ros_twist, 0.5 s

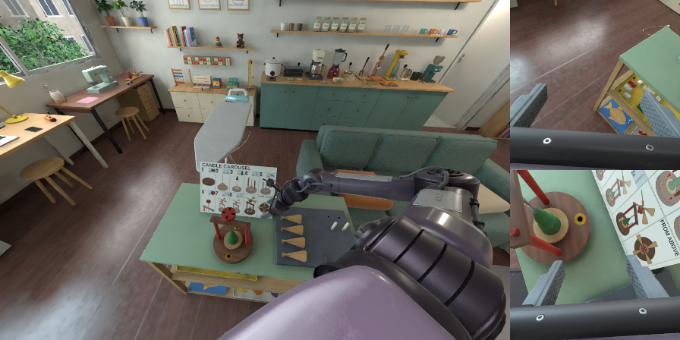R 462 -326 225, 43 28 -86, 56 -83 0, 72. L 240 398 347, 83 -2 -56, 7 -99 13, 110. Base. Head -34 43. Camera 137 -31 873, 60 -42 -69, -56 -83 1

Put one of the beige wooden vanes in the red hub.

right_twist: {linear: {x: -0.021, y: -0.186, z: -0.152}, angular: {x: -0.02, y: 0.02, z: 0.38}}
right_gripper: {position: 0.072}
left_twist: {linear: {x: 0.000, y: 0.000, z: 0.000}, angular: {x: 0.00, y: 0.00, z: 0.00}}
left_gripper: {position: 0.110}
cmd_vel: {linear: {x: 0.000, y: 0.000}, angular: {z: 0.000}}
head: {pan: 0.00, tilt: 0.00}
